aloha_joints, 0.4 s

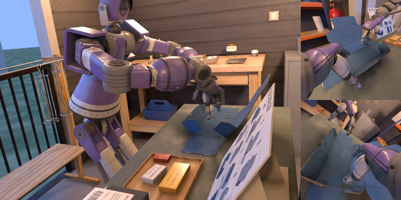R joints 96 41 -83 89 96 -52 -36, 536 -80 88, 6 -1 -100, 25 97 1, 49, tips 15 3 125, 16 91 125, 6 44 74, -10 40 66. L joints 71 66 -70 118 68 -31 40, 449 114 86, -10 -52 -85, -94 33 -10, 96, tips 15 12 123, 21 -106 124, 4 -106 126, -13 -107 122. Torso joints 468. Base. Camera 763 -1093 468, -43 86 -28, 90 41 -11
[1.232, 1.145, -1.213, 2.063, 1.193, -0.535, 0.706, 1.00, 0.015, 0.012, 0.123, 0.021, -0.106, 0.124, 0.004, -0.106, 0.126, -0.013, -0.107, 0.122, 1.667, 0.720, -1.455, 1.557, 1.671, -0.904, -0.623, 0.51, 0.015, 0.003, 0.125, 0.016, 0.091, 0.125, 0.006, 0.044, 0.074, -0.010, 0.040, 0.066, 0.468, 0.000, 0.000, 0.000]

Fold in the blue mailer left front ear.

[1.119, 1.166, -1.184, 2.073, 1.034, -0.471, 0.937, 1.00, 0.015, 0.013, 0.123, 0.021, -0.107, 0.124, 0.004, -0.106, 0.126, -0.013, -0.107, 0.122, 1.619, 0.690, -1.478, 1.531, 1.618, -0.862, -0.676, 0.51, 0.016, 0.003, 0.125, 0.015, 0.091, 0.125, 0.006, 0.044, 0.074, -0.010, 0.040, 0.065, 0.468, 0.000, 0.000, 0.000]
